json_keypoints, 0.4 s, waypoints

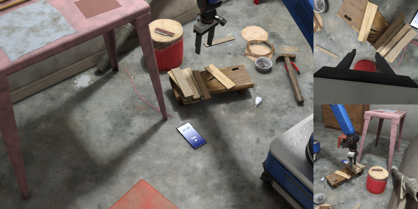R 208 -886 217, 1 -2 -100, 99 16 0, 76. Camera 1266 248 1556, -37 -54 -75, -82 58 -1
{"arm": {"points": [207.0, -882.9, 336.7, 160.2, -893.3, 216.6, 255.4, -877.9, 216.9]}}

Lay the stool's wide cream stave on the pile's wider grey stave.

{"arm": {"points": [180.8, -779.8, 264.8, 132.2, -778.8, 144.9, 228.7, -779.4, 144.6]}}
